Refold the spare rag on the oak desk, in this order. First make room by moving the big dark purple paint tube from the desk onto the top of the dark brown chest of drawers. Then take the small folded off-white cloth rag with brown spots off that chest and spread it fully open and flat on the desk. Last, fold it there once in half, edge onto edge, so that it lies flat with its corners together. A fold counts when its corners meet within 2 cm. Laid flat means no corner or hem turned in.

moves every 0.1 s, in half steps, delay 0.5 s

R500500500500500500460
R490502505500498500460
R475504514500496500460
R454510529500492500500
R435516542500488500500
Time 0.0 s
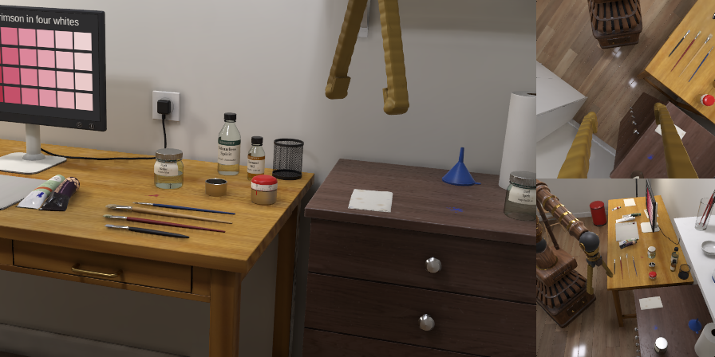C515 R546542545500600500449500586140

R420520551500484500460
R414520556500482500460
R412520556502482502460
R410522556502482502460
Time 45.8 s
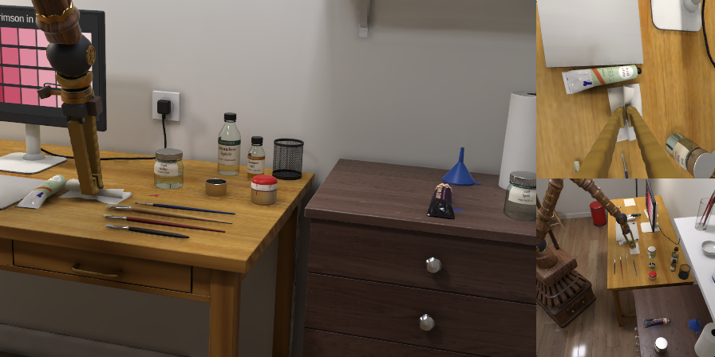C515 R405613643505597525520474595002

R497488484
R497488486
hold
hold
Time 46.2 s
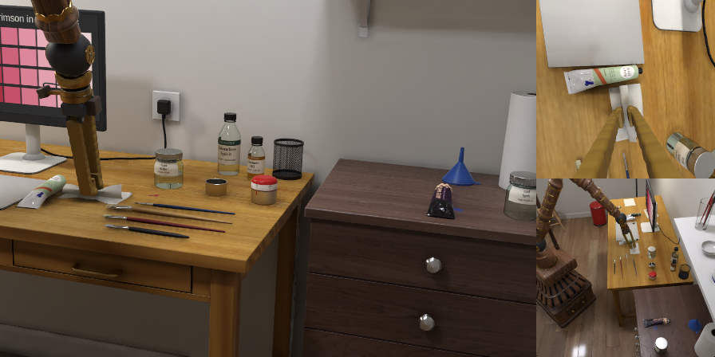C515 R405613642505597525520474594012

hold
R502488504498500500485
R503480512494500502463
R503484516484500503500
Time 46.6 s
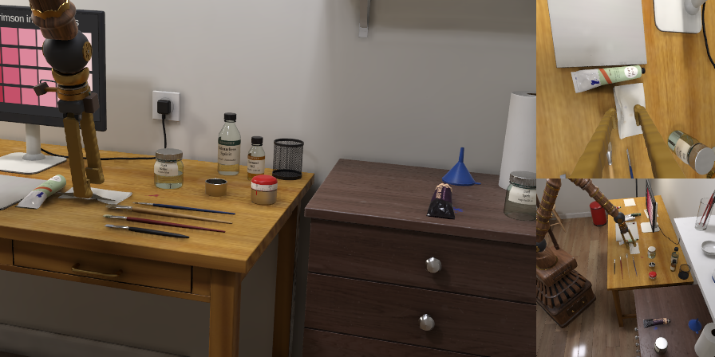C515 R404611638505597526520474594045

R503498516472500506500
R503506518465500508500
R503514516468500506500
R503522512480500505500
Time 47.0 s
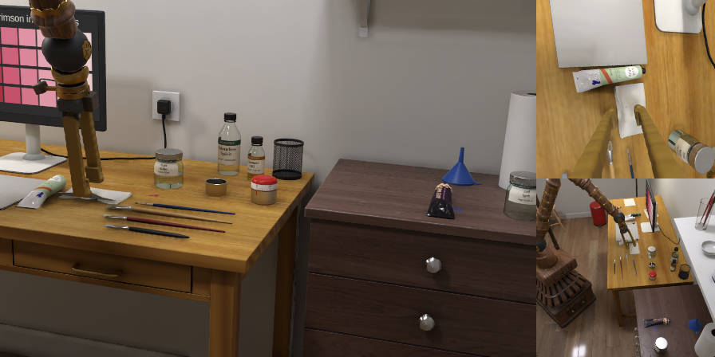C515 R404610638505597525520475595045

R503528508492500501500
R502530504498500500508
R500528500500500500515
R498518496
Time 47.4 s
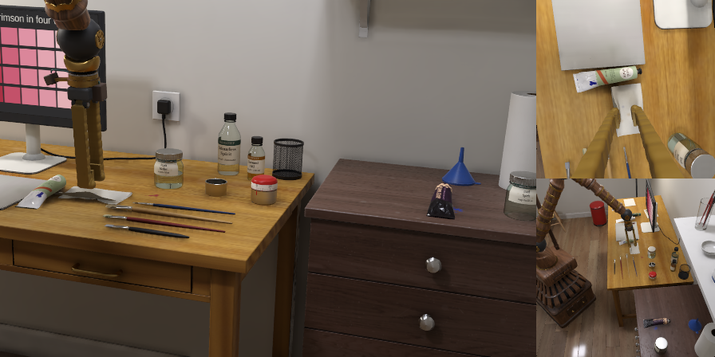C515 R405608642502600508521492598024

R499504492502500500523
R499504492
R499504492502500500521
R499502492
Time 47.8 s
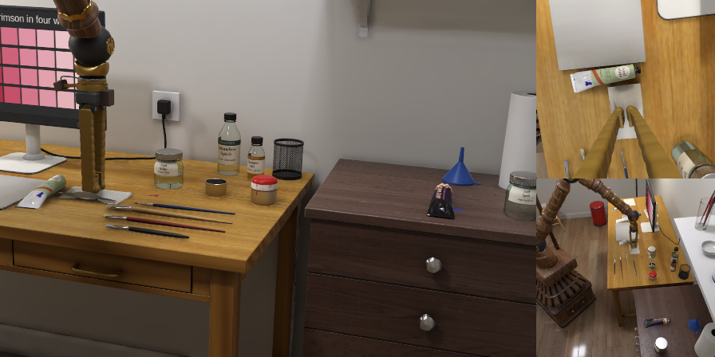C515 R405614644500600498521502598006

R499502490500500500511
R499502490
R497502490
R499502492
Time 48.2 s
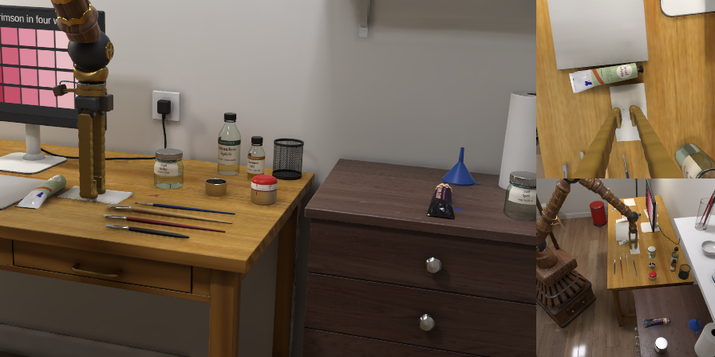C515 R405616643500600499521502598024

R499502492
R498502494
hold
hold
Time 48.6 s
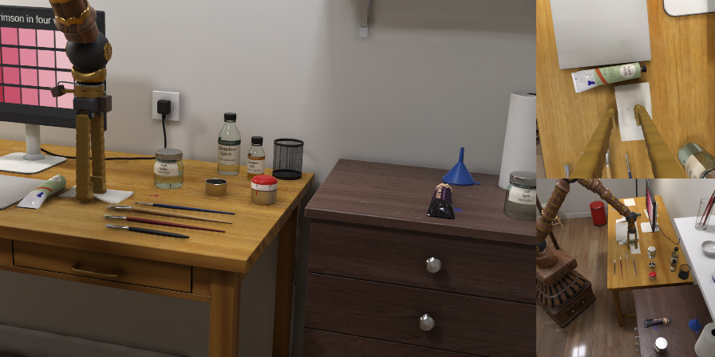C515 R405616641500600499521501598045

R500488498
R500470498
R500448500
R500434498500500500516
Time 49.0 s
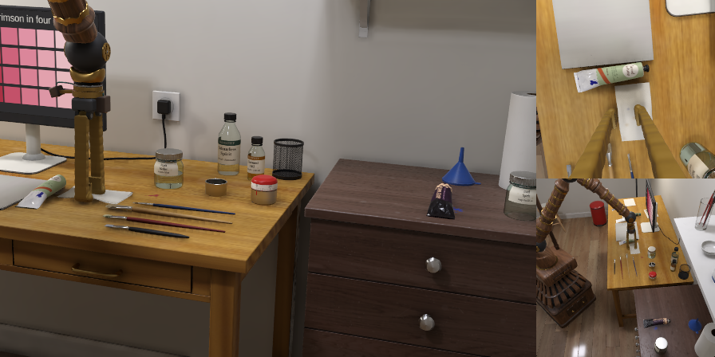C515 R404616639500600500521500598045

R498428494
R497426490
R495426484500500500500
R495430480
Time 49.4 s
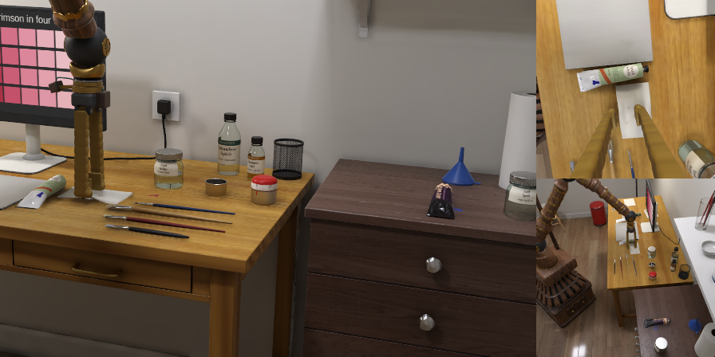C515 R404612639500600499521501598044

R497446482500500500500
R499464488
R498482494
hold
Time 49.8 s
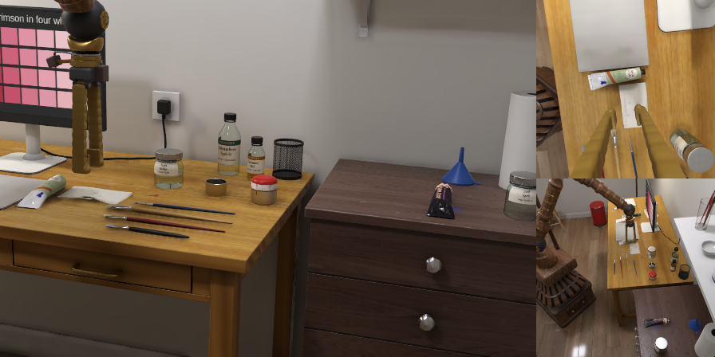C515 R404597638500600500521500598050

hold
hold
hold
hold
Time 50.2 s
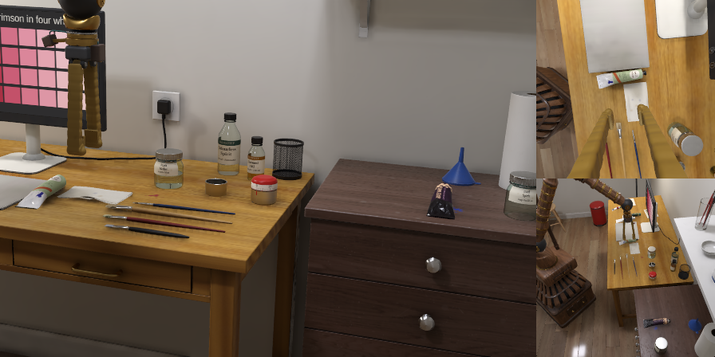C515 R403587634500600500521500598060

hold
hold
hold
R500498500
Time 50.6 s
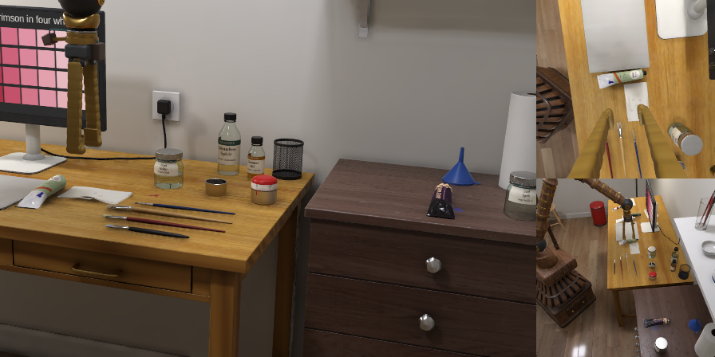C515 R403586634500600500521500598060

hold
hold
hold
hold
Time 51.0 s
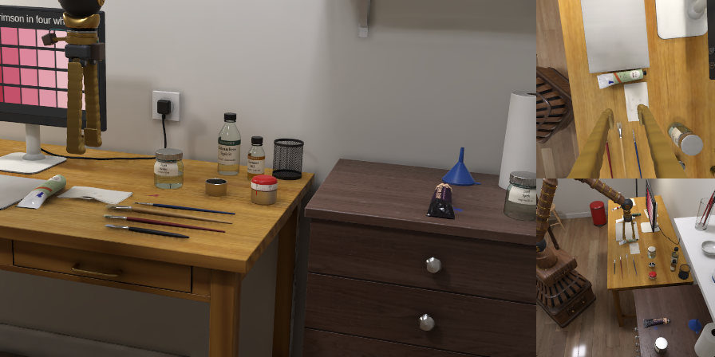C515 R403586634500600500521500598060

done
